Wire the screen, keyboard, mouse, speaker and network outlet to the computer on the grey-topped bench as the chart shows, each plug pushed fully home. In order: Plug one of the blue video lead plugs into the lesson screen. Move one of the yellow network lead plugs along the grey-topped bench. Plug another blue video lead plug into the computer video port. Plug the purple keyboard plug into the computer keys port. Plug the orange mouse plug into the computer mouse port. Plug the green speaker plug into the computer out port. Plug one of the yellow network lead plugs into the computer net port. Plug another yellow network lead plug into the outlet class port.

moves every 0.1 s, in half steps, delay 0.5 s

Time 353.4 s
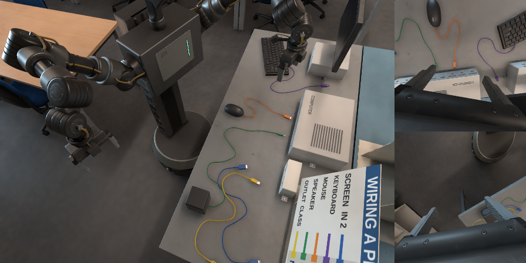C559 R400678332500600500570500572110e363606385 L577694432500600500570500572110e554620491

hold
B501500495
B504500483
B508500467
R497502497 L498500495 B512499452
R495502496 B515499440
R494502498 L496500494 B517499433
B518499430
B517499430
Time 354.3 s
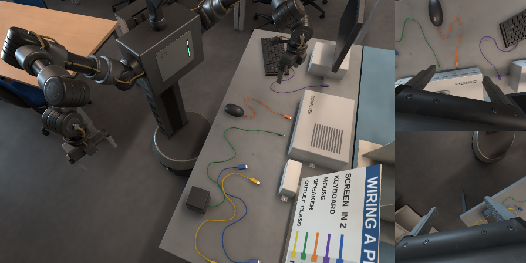C559 R394677333500600500573500568110e359606387 L575694424500600500573500568110e555620484

B516499437
B514499446
B510500460
R504498502 B506500475
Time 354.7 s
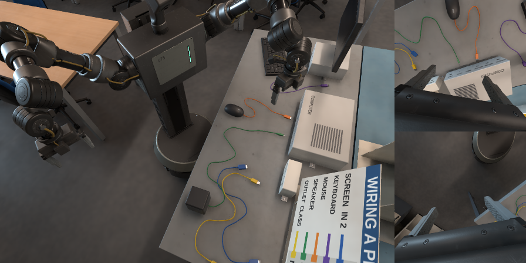C559 R368678337500600500585500553110e345606398 L564694391500600500585500553110e556620455

L504498506
R506498502 L506498507
L505500504
hold
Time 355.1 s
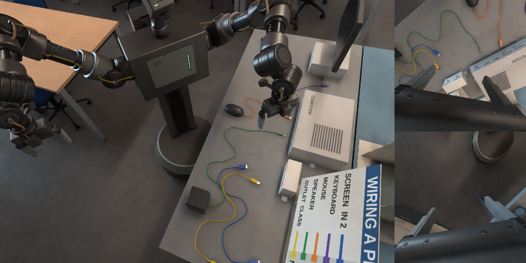C559 R348678345500600500592500538110e335606408 L550694366500600500592500539110e553620430

hold
hold
hold
hold
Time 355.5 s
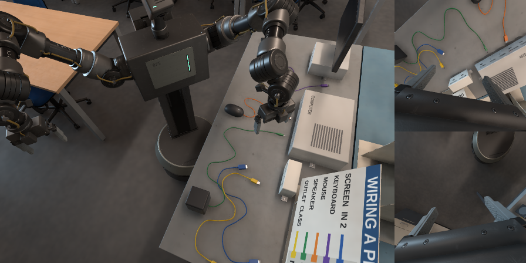C559 R347677346500600500593500537110e335606409 L549694365500600500593500537110e552620428

L487516495
L471534487
L450558481
L439570474500506500500
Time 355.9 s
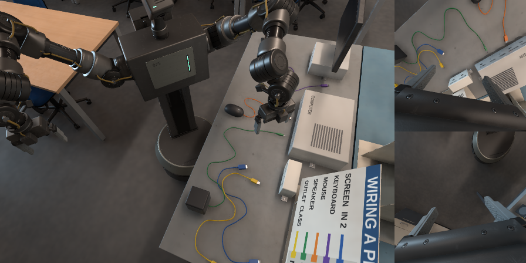C559 R346678346500600500593500537110e335606409 L549694365500600500593500537110e552620428

L445564476498540499500
L458548482494576499500e491510485
L470534489491596501500e496498498
L475526492493602501497e507508499
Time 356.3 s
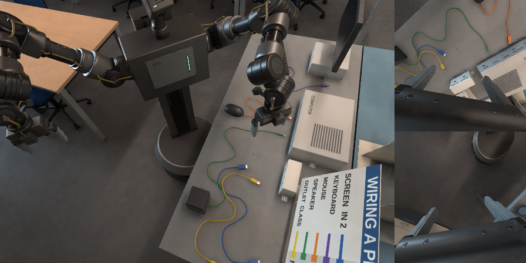C559 R346678346500600500593500537110e335606409 L543700363500600500593500537110e553623425

L480522491492606503500
L480522491494606504489
L482520492494604504500e510514496
L481516494495606507492
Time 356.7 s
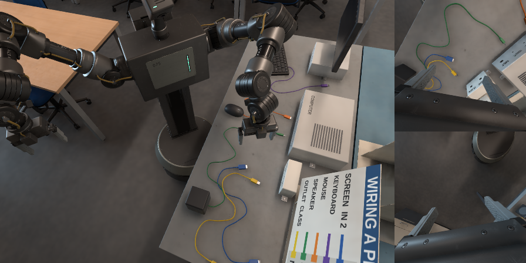C559 R346678346500600500593500537110e335606409 L534711359500600497600500494110e551627421

L483516495497606507500e505520489
L484516497497606507491
L484518497497606507500e489518480
L486516498499606506492e480516476
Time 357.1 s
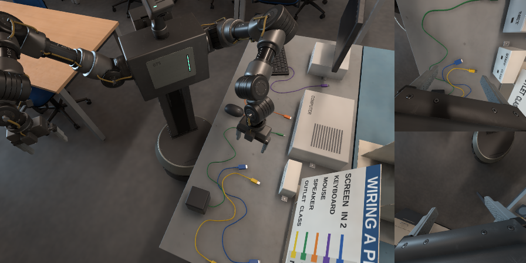C559 R347678346500600500593500537110e335606409 L530716357494600495569500428099e552629420

L487516499501604507500e472520469
L487516499503606508492e458516465
L487518501504606506500e451520462
L487516499505606504492e441520460
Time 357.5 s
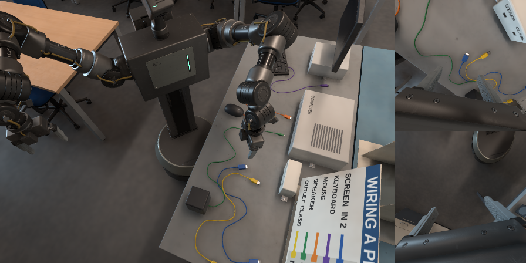C559 R347678346500600500593500537110e335606409 L526719356487599500501500400082e552632417

L489516500505606504500e433518458
L492516499507604503492e426514464
L492516499508606501500e422512469
L493518497506606501492e427510473
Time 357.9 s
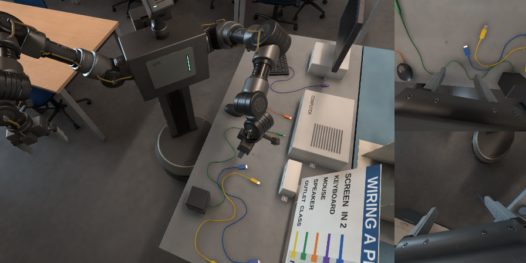C559 R347678346500600500593500537110e335606409 L524723356486598512433500426066e544636410

L493520495507606499500e434510481
L494520493505604498500e447506486
L492520492506606496500e461506490
L495522491506606496500e476504494
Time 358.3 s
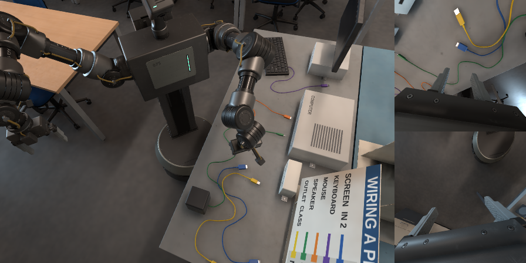C559 R346678346500600500593500537110e335606409 L522726356498597524400500491050e529639402

L492526488505606493500e488504497
L491530485503604493500e503506499
L488532486502590494500e512508498
L490534487502574496500e517512496
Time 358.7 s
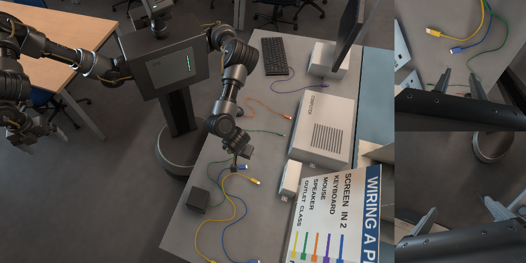C559 R346678346500600500593500537110e335606409 L520730354517596522421500561042e518641399

L498532490499542497500e518518494
L502530496e516524494
L507524499500502500500
L509518499
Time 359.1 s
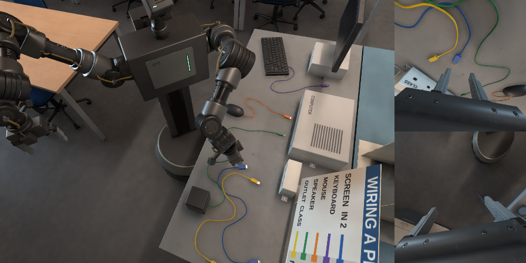C559 R346678346500600500593500537110e335606409 L518736352533594507481500598042e518642399

L506510501
hold
hold
hold
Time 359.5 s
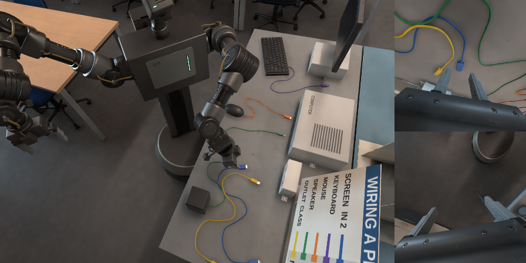C559 R346678346500600500593500537110e335606409 L518742350534594500500500600042e521646397

hold
L511518500500500500495
L521538502500500500493
L525550502
L524546499e527536494
L520536500e527538494
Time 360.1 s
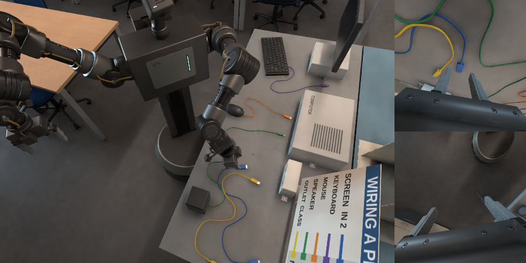C559 R346678346500600500593500537110e335606409 L519744350534594500499500600042e521647397

L513524501
L506512501
hold
hold
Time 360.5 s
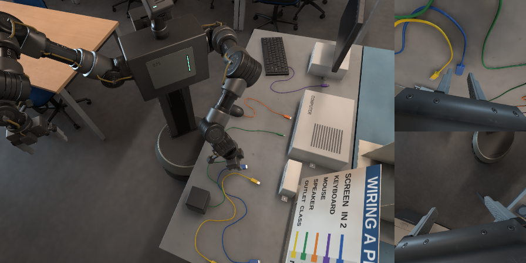C559 R346678346500600500593500537110e335606409 L523751350534594500499500600035e525653396

L499500502499500502465
hold
hold
hold
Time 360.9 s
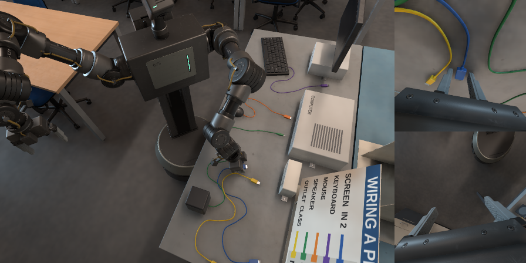C559 R346678346500600500593500537110e335606409 L525755350534594500499500600035e527657395

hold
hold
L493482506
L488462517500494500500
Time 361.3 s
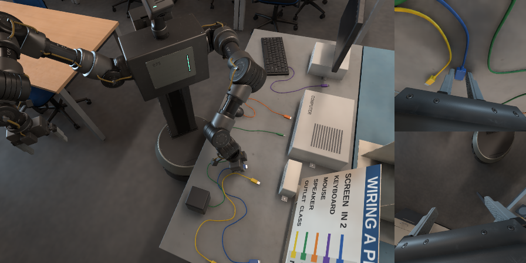C559 R346678346500600500593500537110e335606409 L525755351534594500499500600020e528657395

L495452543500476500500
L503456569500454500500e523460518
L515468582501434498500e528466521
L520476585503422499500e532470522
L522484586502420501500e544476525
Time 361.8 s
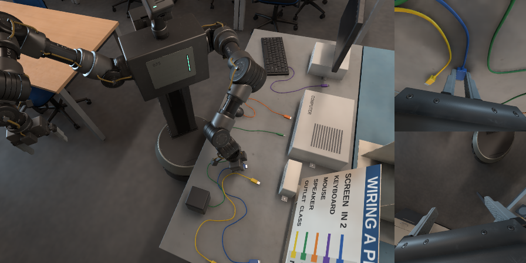C559 R347678346500600500593500537110e335606409 L524753351534594500499500600020e528654396

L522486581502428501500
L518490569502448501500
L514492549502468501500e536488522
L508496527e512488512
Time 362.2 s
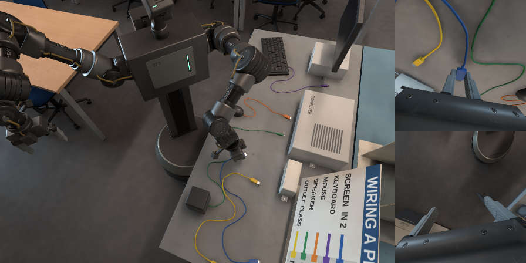C559 R346678346500600500593500537110e335606409 L525745365532594511465501594020e534647401

hold
hold
hold
hold
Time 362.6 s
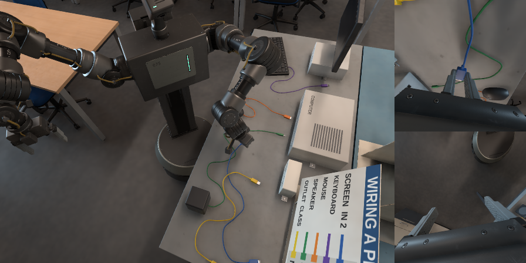C559 R347678346500600500593500537110e335606409 L529743380524594524428500570020e544644406

B500500503
B500500510
B500500521
R503500499 L502500501 B500500533
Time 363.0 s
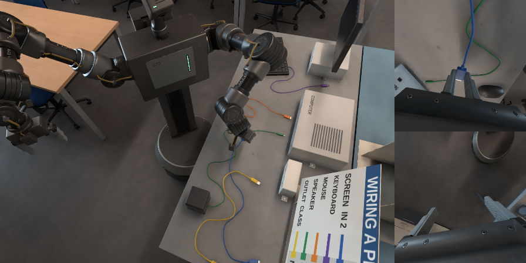C559 R346678346500600500593500537110e335606409 L530742382523594526426500567020e544643406

L504500502500498500500 B500500544
R506498501 B500500554
R504498500 L503500503 B500500562
B500500568
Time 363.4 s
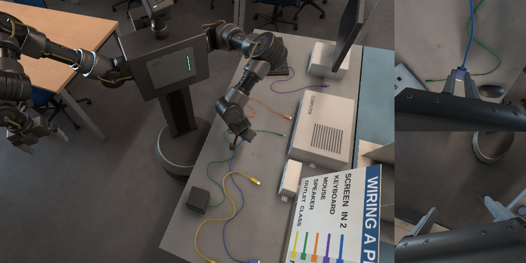C559 R349678344500600500592500539110e337606406 L532742384523594526425500566020e546643410

B500500573
B500500578
B500500579
B500500579
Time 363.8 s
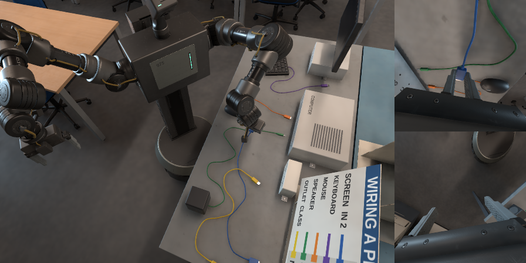C559 R369678333500600500586500551110e349606391 L544742397519594529416500554020e556643427

B499500579
B499500575
R499500502 B500500571
B500500563
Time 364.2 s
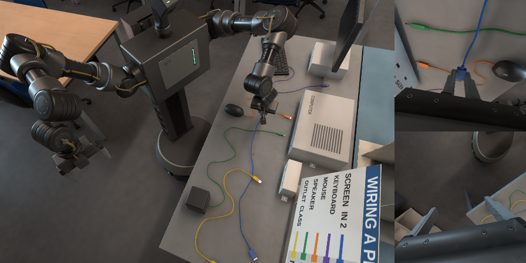C559 R402678320500600500573500569110e371606373 L559742423512594533406500534020e564643454

B500500556
R498500499 B500500547
B500500537
R496500500 L499500497 B500500526
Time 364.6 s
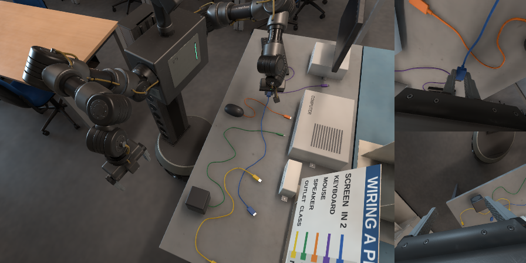C559 R439678316500600500555500584110e396606360 L568742452504594534401500512020e566643483

B500500514
R494500498
L499498497
hold
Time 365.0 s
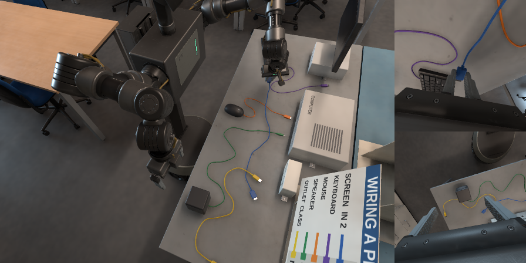C559 R465678318500600500541500591110e413606355 L571742472498594534400500496020e564643501

hold
hold
L505486513500494500500
L506470527500484500500
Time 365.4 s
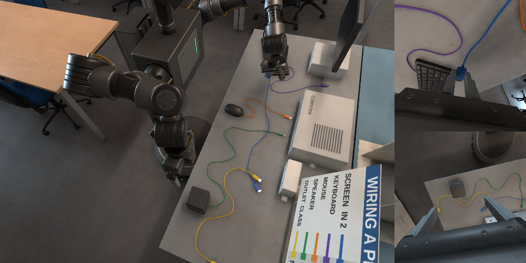C559 R470678319500600500537500593110e416606354 L571742477497594534400500492020e563643504

L507460534500458500500e501476544
L507462535500434500500e500476546
L508466532500420500500e504486552
L507472529500416500500e509498560
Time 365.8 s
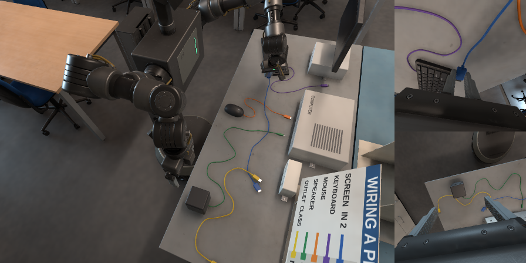C559 R470678319500600500538500593110e416606354 L571742477497594534400500492020e563642504

L509476525500416500500e513508566
L509478524500418500500e507500566
L509482524500418500500e503500569
L510484522500418500500e504508578
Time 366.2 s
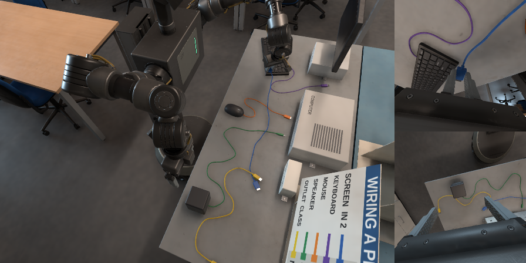C559 R470678319500600500538500593110e416606354 L572734483486594531409500459020e563638514

L510486522500416500500e507520586
L513488521500416500500e504524588
L515490522500418500500
L516492520500418500500
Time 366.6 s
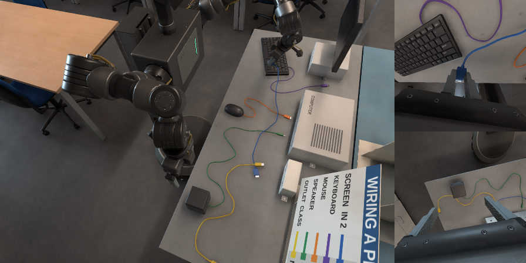C559 R470678319500600500538500593110e416606354 L574730488471594518447500415020e565638528

L517492520500416500500
L520494519500416500500
L522496520500418500500
L522498520500418500500e479526576
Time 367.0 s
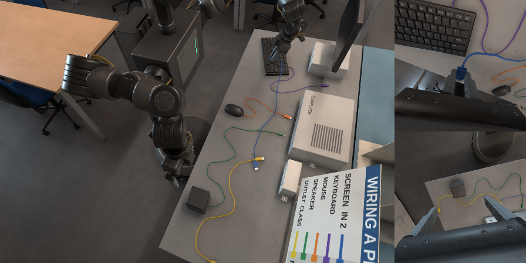C559 R470678319500600500538500593110e416606354 L577727493466594499504500400020e566643546

L521500522500418500500e476522570
L523500523500416500500e474520565
L525502524500416500500
L527504524500416500500
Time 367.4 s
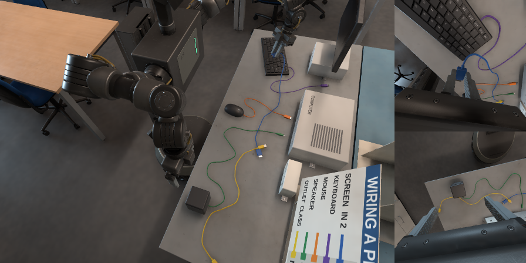C559 R470678319500600500538500593110e416606354 L581726497472594480559500419020e564650563

L529506523500416500500
L531506524500416500500
L534508523500418500500
L536512522500418500500e497498503
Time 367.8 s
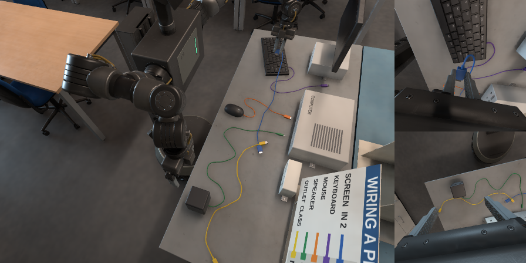C559 R470678319500600500538500593110e416606354 L585726501488594468594500465020e559654576

L540516519502416501500e506496492
L541518515502416501500e514496478
L544526510500416500500
L550532504501422498500
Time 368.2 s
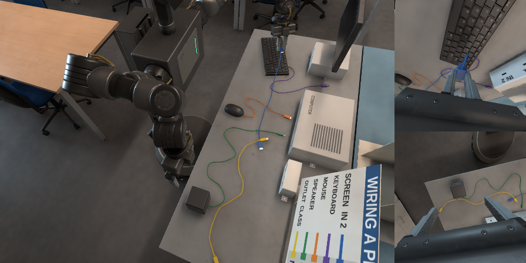C559 R470678319500600500538500593110e416606354 L592727507510594467595500531020e556658583

L563544490501446498500
L575556478501470498500
L575556471500488500500
L568546473
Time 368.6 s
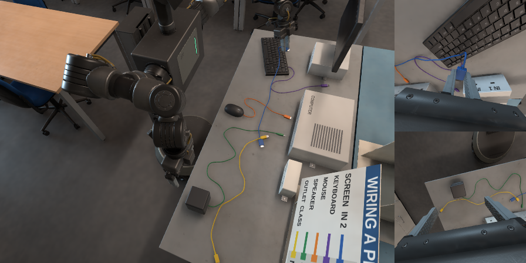C559 R470678319500600500538500593110e416606354 L600730510524594477567501574020e558658579

L550528480
L531516487
L521508492
L518506493
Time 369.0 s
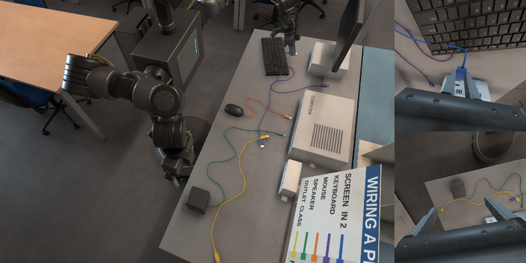C559 R470678319500600500538500593110e416606354 L613740507531594487538500592020e566663567

L513504495
L505502498
hold
hold
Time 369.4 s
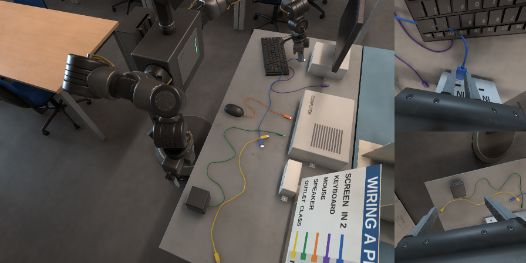C559 R470678319500600500538500593110e416606354 L622746503531594487538500593020e569666561

hold
hold
hold
L504500500501500503500
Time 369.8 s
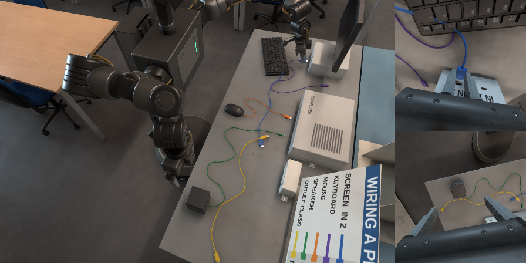C559 R470678319500600500538500593110e416606354 L624746502531594487538500592020e569666560

L509500499502500505500
L509500499502500505500
L511500500502498505500
L511500500502498505500
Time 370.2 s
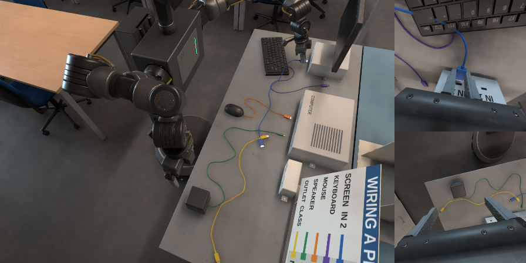C559 R470678319500600500538500593110e416606354 L624746502531594487538500592020e569666560

L509498499500500504500
L510498498500500504500
L512500498
L512500497
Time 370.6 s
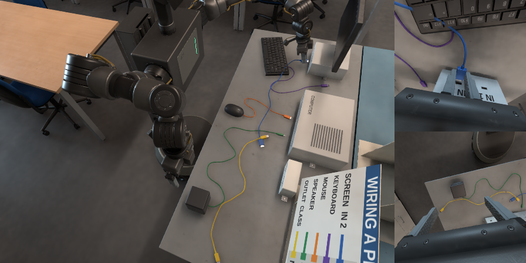C559 R470678319500600500538500593110e416606354 L626746502528595488538500593020e570666556

L513500495
L516502494
L518502493
L520502493
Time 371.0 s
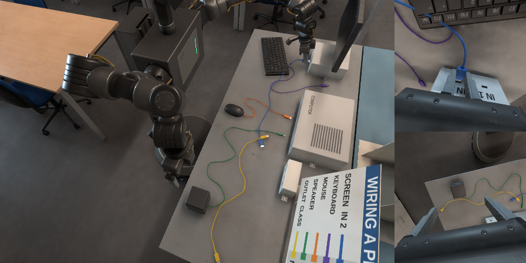C559 R470678319500600500538500593110e416606354 L628746502525596489537501593020e571666553

L523502492
L523502492
L524502491
L528502490
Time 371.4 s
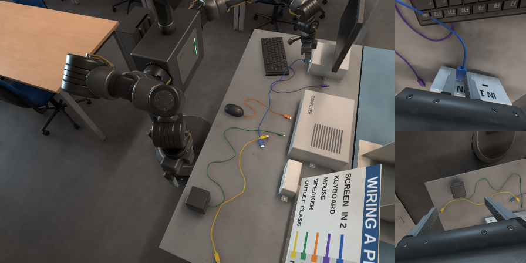C559 R469677319500600500538500593110e416606354 L629746502523597489538501593020e572666551

L504504500500500500500
hold
hold
hold
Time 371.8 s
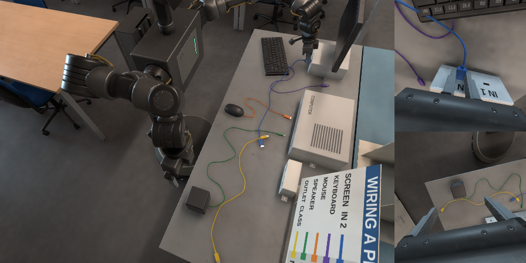C559 R469677319500600500537500593110e416606354 L630746501522597490537501593020e572666548

hold
hold
R504500500 L502504501
R504500500 L497504501
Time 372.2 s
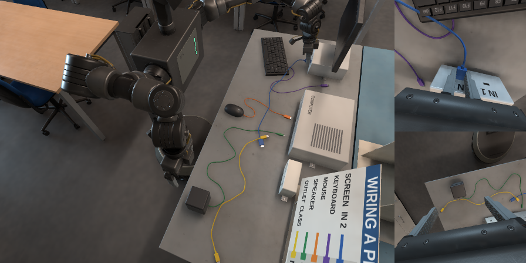C559 R470678319500600500538500593110e416606354 L630746501522597490537501593020e572666549

L497504503
hold
hold
L500500500500500500500
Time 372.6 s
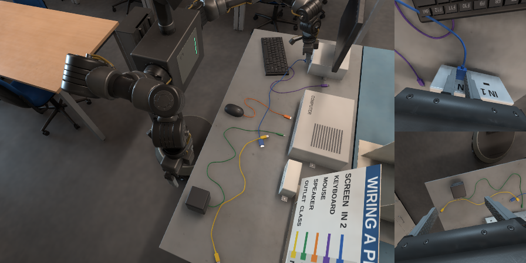C559 R469678319500600500538500593110e416606354 L630746501522597490537501593020e572666549

hold
hold
hold
L499500502500500500519
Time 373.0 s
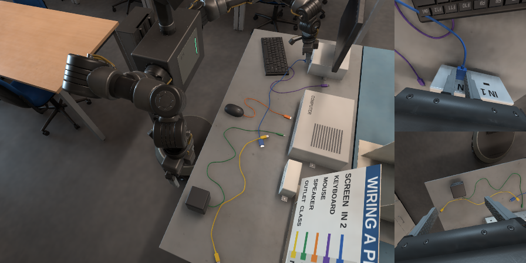C559 R470678319500600500538500593110e416606354 L630746501523597489537501593020e572666550

hold
hold
hold
hold
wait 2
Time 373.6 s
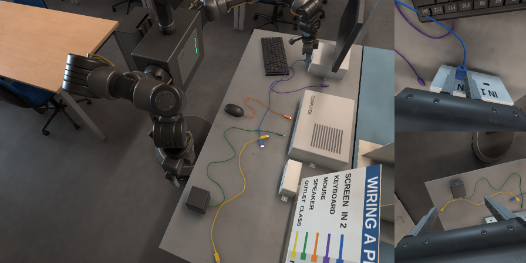C559 R470678319500600500538500593110e416606354 L630746501523597489537501593037e572666550

hold
hold
L499498497
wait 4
R497502501
R492506499503502497500
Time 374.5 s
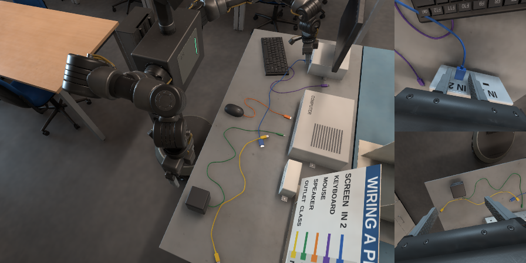C559 R470678319500600500538500593110e416606354 L630746501523597489537501593039e572666550

R484512497507506494500
R477516499510508491500 L500500500
R471524501511510489500
R469530502514512488500
R469538506518512488500
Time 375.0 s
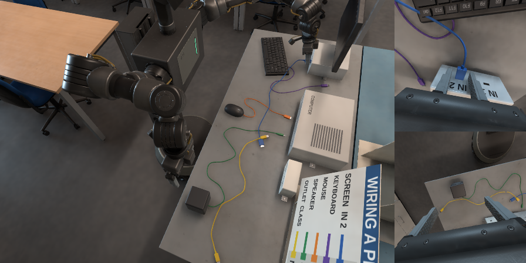C559 R469678319501600501539498592110e415606354 L630746501523597489537501593039e572666550

R473546512522512485500e438556471
R478554517525512482500
R485558524527510483500
R497562533529506482500
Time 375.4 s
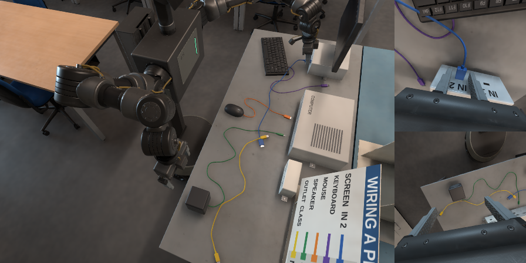C559 R464683319508599508544489589110e405613350 L630746501523597489537501593039e572666550

R510566543533502484500
R526566552534498482500e472616449
R539562562533494484500e488624447
R550554571532488486500e505622448
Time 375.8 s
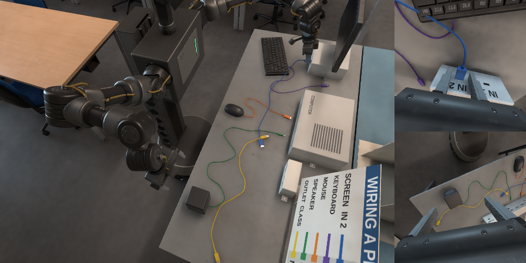C559 R459693322521595524549469582110e392627343 L630746501523597489537501593039e572666550

R559544582531482487500e528614449
R566532591529478488500e546606452
R571522600526474489500e565600454
R570510602522470490500
